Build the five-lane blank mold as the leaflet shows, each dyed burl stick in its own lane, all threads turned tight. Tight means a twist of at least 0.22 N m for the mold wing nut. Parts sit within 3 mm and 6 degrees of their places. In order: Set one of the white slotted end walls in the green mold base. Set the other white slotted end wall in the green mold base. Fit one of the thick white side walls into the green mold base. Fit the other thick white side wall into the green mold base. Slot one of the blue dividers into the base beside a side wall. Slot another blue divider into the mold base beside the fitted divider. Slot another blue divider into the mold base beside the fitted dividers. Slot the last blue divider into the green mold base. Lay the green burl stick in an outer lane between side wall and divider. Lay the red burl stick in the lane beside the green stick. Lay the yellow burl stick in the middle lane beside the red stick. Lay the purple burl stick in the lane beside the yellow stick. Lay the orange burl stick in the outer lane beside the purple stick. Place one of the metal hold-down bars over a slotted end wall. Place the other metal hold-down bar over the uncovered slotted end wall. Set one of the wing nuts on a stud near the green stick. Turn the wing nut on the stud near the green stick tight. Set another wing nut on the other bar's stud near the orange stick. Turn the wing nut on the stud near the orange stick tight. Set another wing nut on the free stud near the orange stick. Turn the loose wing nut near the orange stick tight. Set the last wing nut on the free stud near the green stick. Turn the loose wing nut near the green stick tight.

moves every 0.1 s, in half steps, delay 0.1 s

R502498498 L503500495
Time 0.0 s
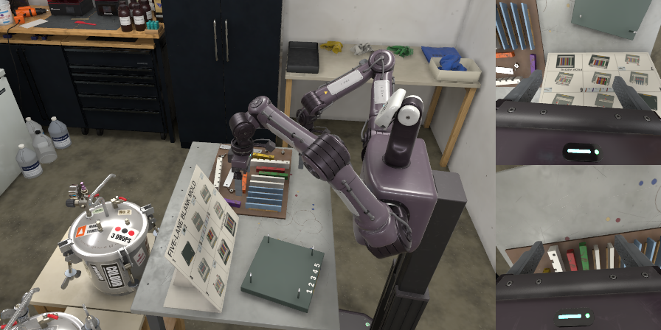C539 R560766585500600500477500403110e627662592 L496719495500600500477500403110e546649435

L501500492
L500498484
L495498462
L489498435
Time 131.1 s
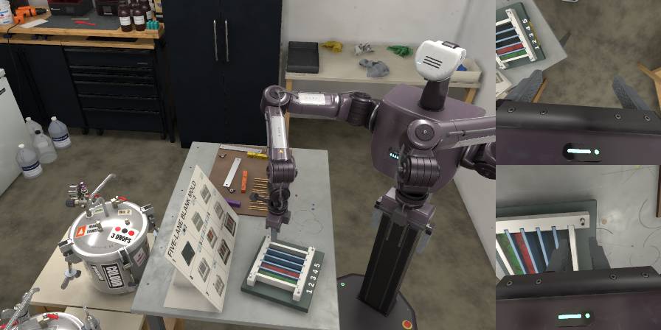C539 R524774490500600500536500593032e526677554 L592697415500600500575500433110e666626437

R495504648500498500500
R495508648502496500500
R495516648
R495526646500498500500
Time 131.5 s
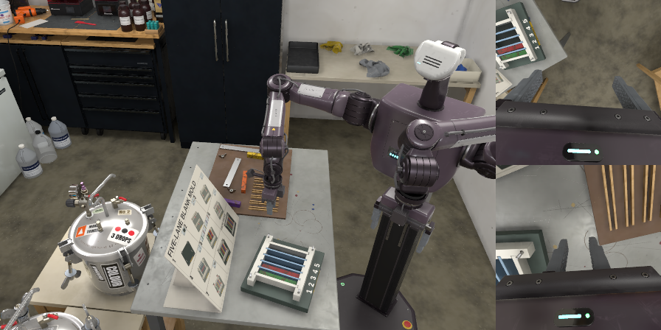C539 R522776523500600500533500594032e533682588 L592698415500600500575500433110e666626437

R495526646500498500500
R495520648e592512592
R495514648502498502500e590478576
R494506650502496502500e585466558
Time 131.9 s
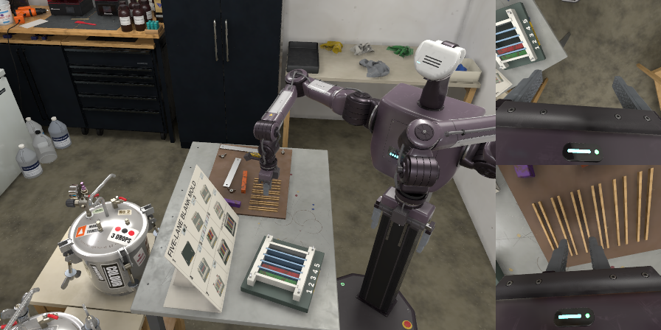C539 R520781556500600499532500595032e554690613 L592697415500600500575500433110e666626437

R493500647e583472544
R493498647500498500500e578476537
R495498646500496500500e569482526
R495498644e549484515
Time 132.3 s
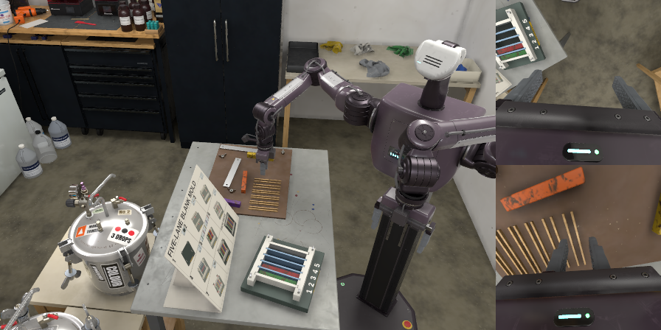C539 R519781589500600500530500595032e574683625 L592697414500600500575500433110e666626437

R495498634502496500500e536488511
R495498618
R499500591
R499498565500498502500
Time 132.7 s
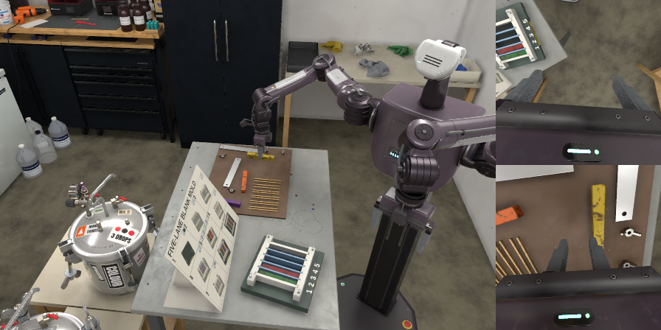C539 R517782617500600500528500596032e583680627 L592698415500600500575500433110e666626437

R501498536
R504498516
R503498506
hold
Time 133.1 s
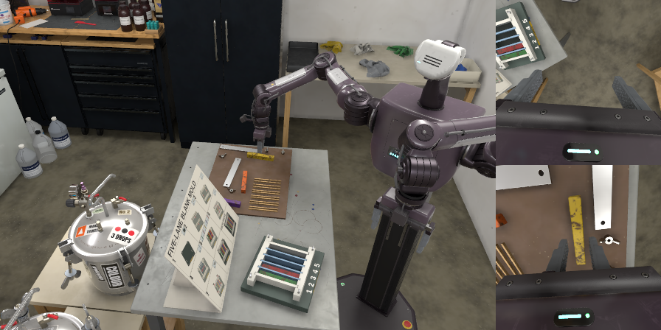C539 R517781624500600500527500596032e584678628 L592698414500600500575500433110e666626437

hold
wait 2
R504498497
hold
R502498498
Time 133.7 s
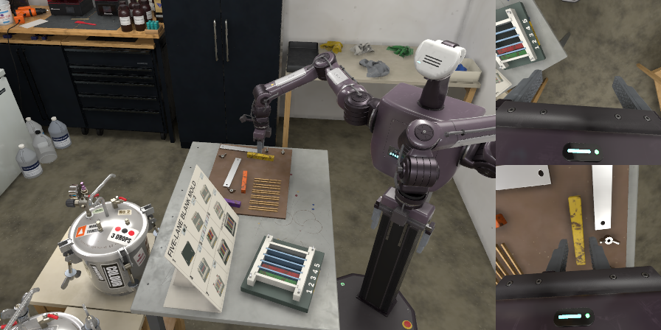C539 R517782624500600500527500596032e584678628 L592698415500600500575500433110e666626437

hold
hold
hold
R504502501
R504508501
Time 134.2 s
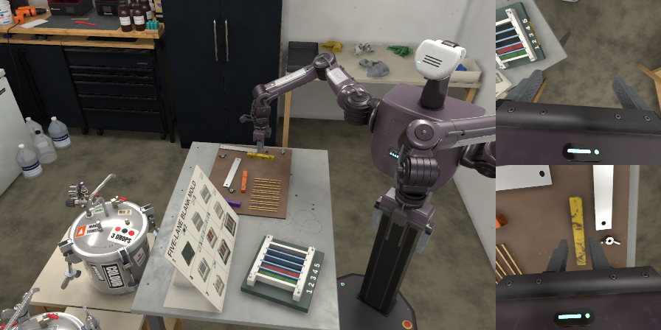C539 R517782624500600500527500596032e583678628 L592698415500600500575500433110e666626437

R504518501
R504526501
R502526500
R502522500e485514496
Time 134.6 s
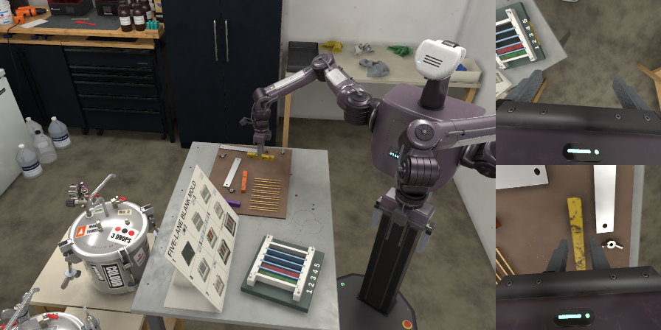C539 R517787624500600500527500596032e582679627 L592698415500600500575500433110e666626437

R504512499e494510499
R504502499500500500500e498506500
hold
hold
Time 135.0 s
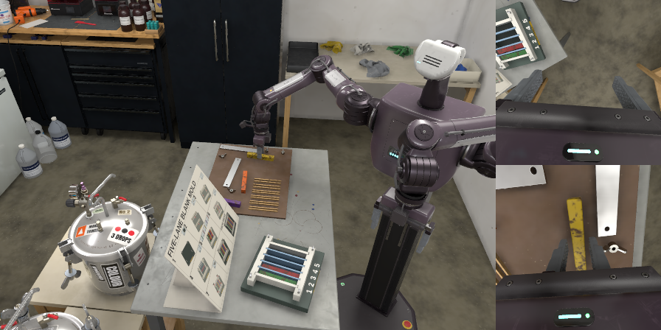C539 R517789624500600500527500596032e581681627 L592698415500600500575500433110e666626437

hold
R502498500500500500468
hold
hold
R504498501
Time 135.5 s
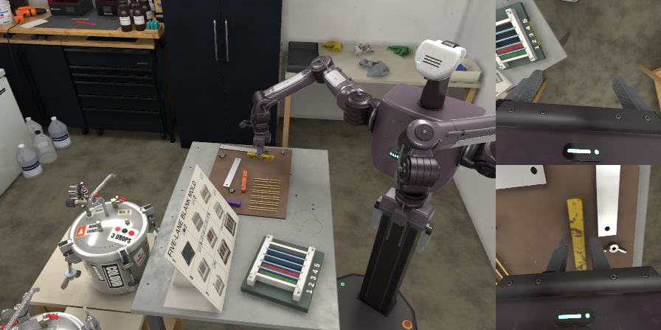C539 R517789624500600500527500596032e581681627 L592698415500600500575500433110e666626437

hold
hold
hold
hold
R502490500
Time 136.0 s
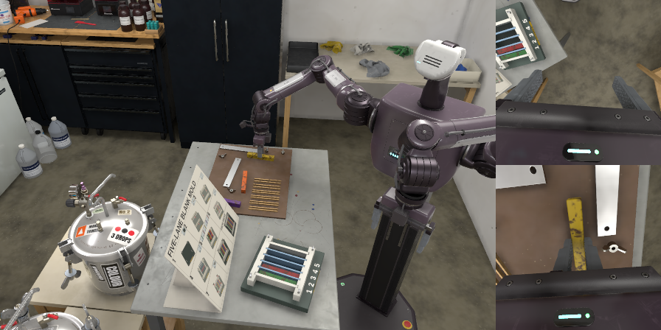C539 R517789624500600500527500596018e581681627 L592698415500600500575500433110e666626437

R502482500
R504472499
R504464499
R504470499
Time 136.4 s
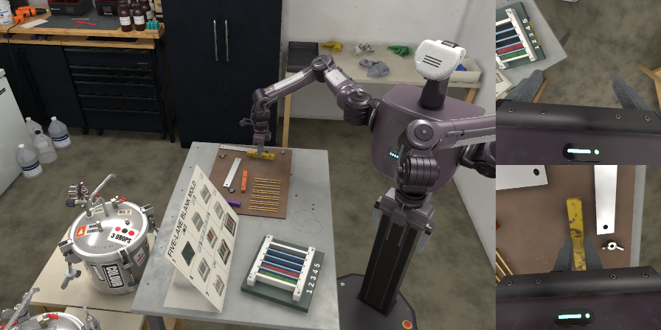C539 R517786624500600500527500596018e582680627 L592698415500600500575500433110e666626437

R504482497
R504492487
R504496471
R506498445500502500500
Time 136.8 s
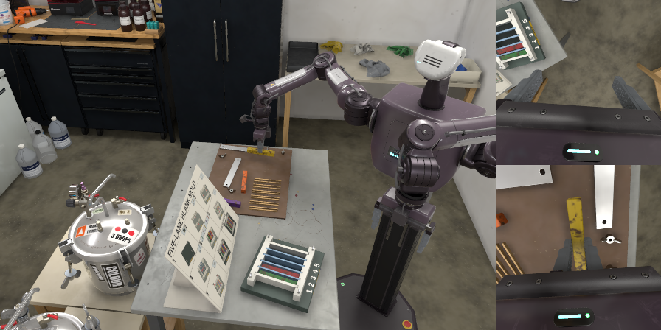C539 R517782623500600500527500596018e583678627 L592698415500600500575500433110e666626437

R510498416e492514499
R512498389500502500500e481518497
R513498367500504500500e460518490
R514498357e445516484 Le497496505
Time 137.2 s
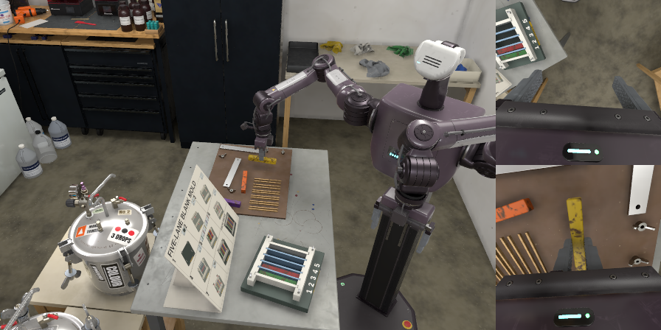C539 R518782605500600500529500596018e582681627 L592698415500600500575500433110e666626437

R513498353500502500500e427518472
R513496353500504500500e416518464
R513492353e408516451
R515484350498502500500
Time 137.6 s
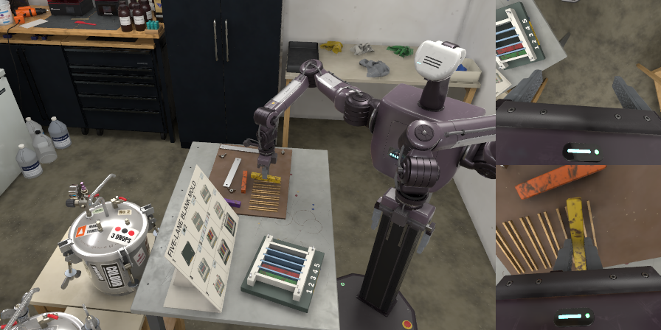C539 R520781572500600501531499595018e567684622 L592698414500600500575500433110e666626438

R517474350498504500500
R515464350
R515460350500504500500
R515462352
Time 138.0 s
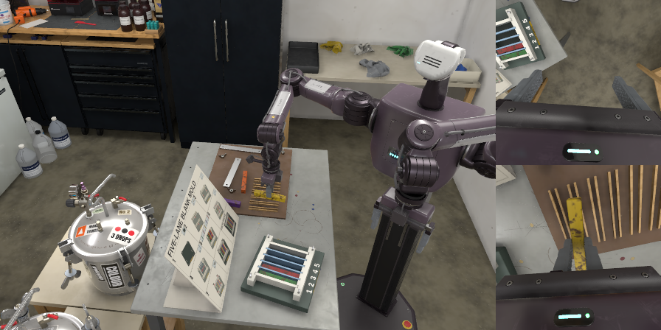C539 R523776539500600500533500595018e545686605 L592698415500600500575500433110e666626438

R515470350500504500500e426490365
R517480350498504498500e440470351 Le493500497
R517488350e461448340
R513494353498502502500e481446339
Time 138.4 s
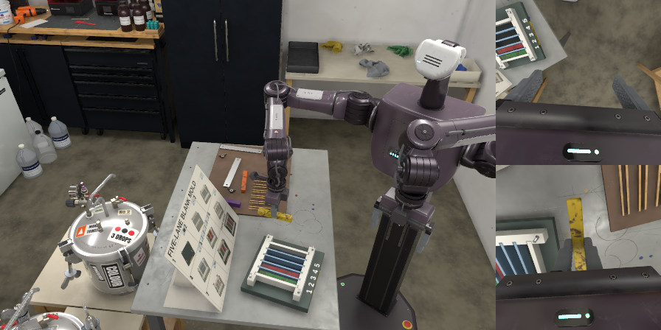C539 R525770505501600500536499593018e528684576 L592697414500600500575500433110e666625437

R514496359e498466347
R516500374498502500500e512478363
R515508393e521488382
R509514422498502500500e520508412
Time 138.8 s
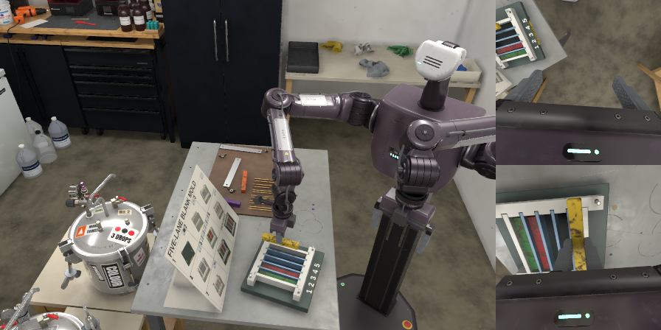C539 R527770474500600501537500593018e527674543 L592698414500600500575500433110e666626438

R507520452
R505518477
R503510493
R502502500500500500500
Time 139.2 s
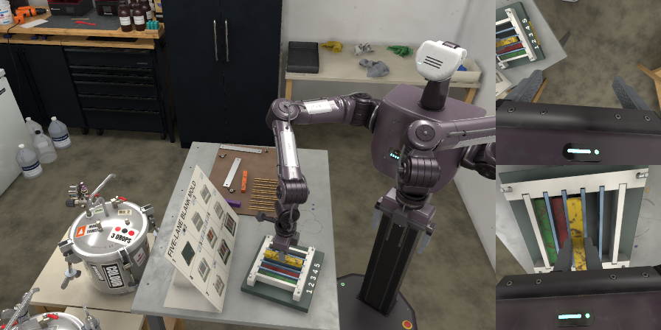C539 R528774461500600500538500592018e530676531 L592698414500600500575500433110e667626438

R502500502
hold
hold
hold
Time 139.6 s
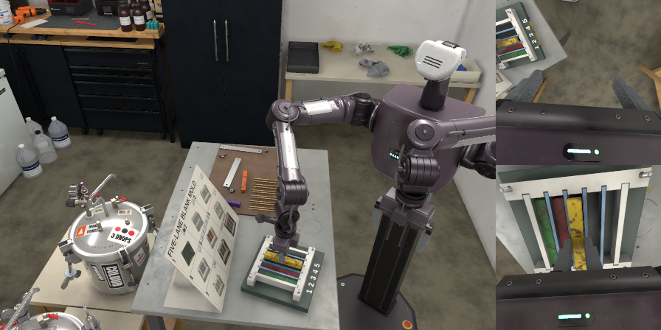C539 R528775461500600500538500592018e530677530 L592697414500600500575500433110e666626438

hold
R503498504
R503498506
hold
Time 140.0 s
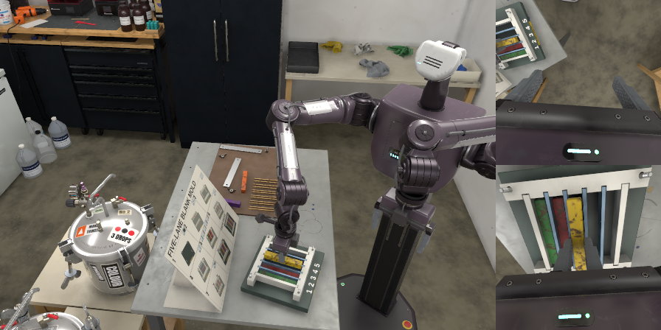C539 R528775461500600500538500592018e530677530 L592698414500600500575500433110e666626438

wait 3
R502500502
R502502502
R502504502
R502504502
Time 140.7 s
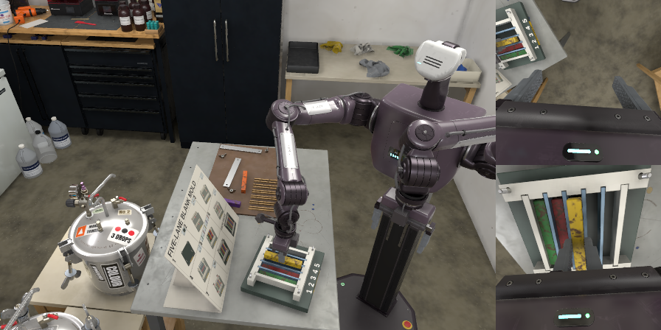C539 R528775461500600500538500592018e530677530 L592698414500600500575500433110e666626438

R502506502
R504508499
R504508499
R502508502
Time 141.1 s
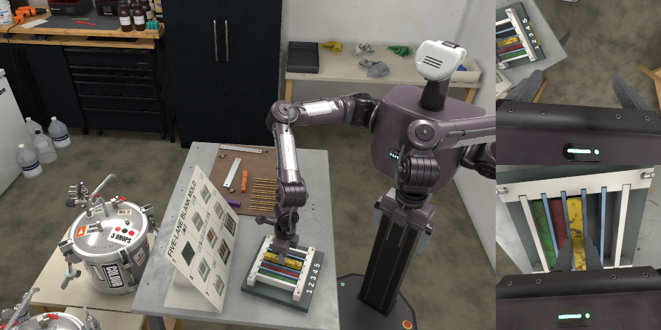C539 R528777461500600500538500592018e530678530 L592698414500600500575500433110e666626438

R502508502
R502510502
R502510502
R503508504
